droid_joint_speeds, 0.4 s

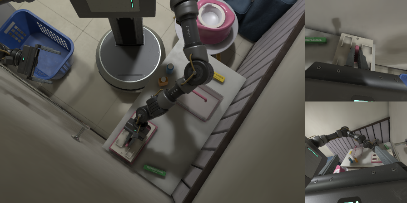R joints 23 76 -9 133 -28 28 -83, 412 -230 430, 26 96 -13, 94 -27 -18, 110. L joints 84 17 -119 80 -14 -21 -70, 698 39 97, 60 -43 -67, -58 -82 0, 11. Torso joints 763. Base. Camera 730 144 1445, -17 1 -99, 1 100 1

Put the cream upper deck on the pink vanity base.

[0.00, 0.00, 0.00, 0.00, 0.00, 0.00, 0.00, 0.00, -0.03, -0.01, -0.01, -0.04, 0.02, 0.01, -0.02, 1.00, 0.000, 0.000, 0.000, 0.000]
